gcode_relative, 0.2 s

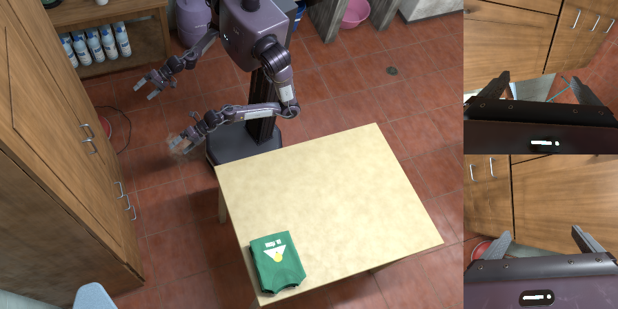R 533 -152 974, 90 1 -43, 43 -1 90, 110. L 528 190 946, 87 0 -49, -49 1 -87, 110. Base. Camera 811 996 2505, -27 -37 -89, -85 53 3

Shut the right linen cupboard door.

M2
